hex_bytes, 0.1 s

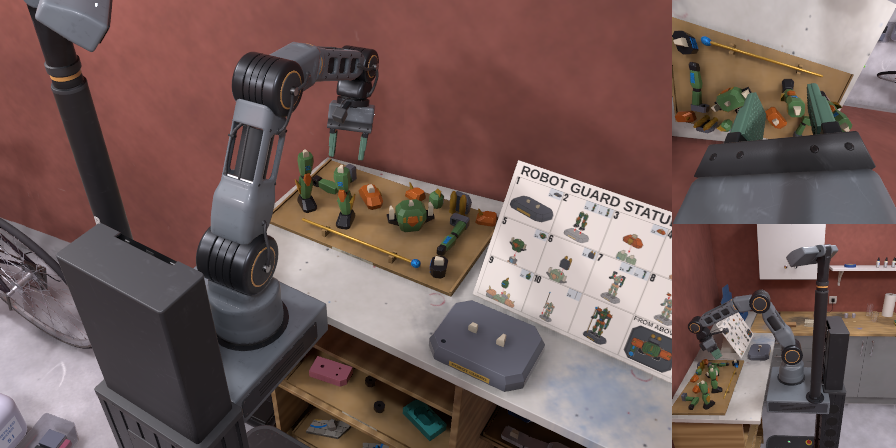R -10 885 1301, -15 92 -37, -99 -11 13, 53. Base. Camera 1121, -2 64 77, 100 4 0

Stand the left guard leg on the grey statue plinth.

71A83280C8198698CD707800800800
